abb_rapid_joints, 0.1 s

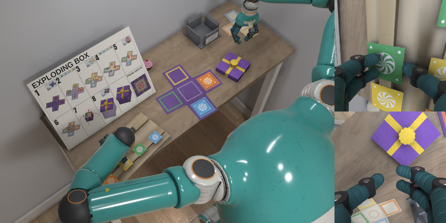R joints 139 82 -119 97 112 -74 -31, 522 -332 910, -1 0 -100, 43 90 -1, 16, tips 0 -17 145, 12 16 146, -12 16 146. L joints 110 105 -104 139 -120 60 -98, 423 353 816, 37 10 -93, -90 -22 -38, 31, tips 0 25 146, 12 -23 147, -12 -23 146. Torso joints 388. Base. Camera -162 503 2021, 43 -29 -85, -56 -83 0
T_ROB_R: MoveAbsJ [138.9,82.2,-118.7,97.1,112.3,-74.1,-30.7], vmax, fine, tool0;
T_ROB_R: g_MoveTo 15.8;
T_ROB_R: Set_thumb [0.0,-17.2,145.5];
T_ROB_R: Set_index [11.5,16.0,146.3];
T_ROB_R: Set_middle [-11.5,15.5,146.4];
T_ROB_L: MoveAbsJ [110.0,104.9,-103.9,138.6,-120.5,59.8,-97.7], vmax, fine, tool0;
T_ROB_L: g_MoveTo 30.7;
T_ROB_L: Set_thumb [0.0,25.2,145.6];
T_ROB_L: Set_index [11.5,-22.6,146.5];
T_ROB_L: Set_middle [-11.5,-22.6,146.5];
Set_torso [388.2];
Set_base [0.0,0.0,0.0];

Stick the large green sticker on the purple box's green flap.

T_ROB_R: MoveAbsJ [138.9,82.1,-118.7,97.1,112.4,-74.1,-30.8], vmax, fine, tool0;
T_ROB_R: g_MoveTo 16.4;
T_ROB_R: Set_thumb [0.0,-17.9,145.5];
T_ROB_R: Set_index [11.5,15.6,146.5];
T_ROB_R: Set_middle [-11.5,15.4,146.8];
T_ROB_L: MoveAbsJ [110.5,105.2,-103.5,138.3,-119.5,60.0,-98.5], vmax, fine, tool0;
T_ROB_L: g_MoveTo 29.4;
T_ROB_L: Set_thumb [0.0,23.6,145.4];
T_ROB_L: Set_index [11.5,-23.5,146.2];
T_ROB_L: Set_middle [-11.5,-22.5,146.3];
